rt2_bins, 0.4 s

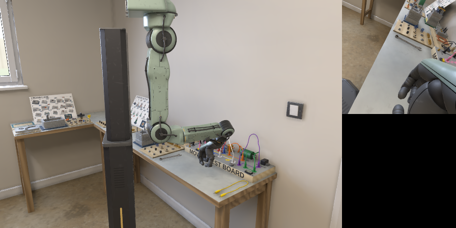R 330 107 75, -12 -15 -98, -26 96 -12, 5, tips 22 39 128, 24 74 130, 8 53 90, -14 48 80. Base. Camera -58 -1091 671, 16 96 -23, 99 -16 0

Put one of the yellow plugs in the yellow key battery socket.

0 156 65 109 131 161 131 244 128 128 128 128 128 128 128 128 128 128 128 128 128 128 128
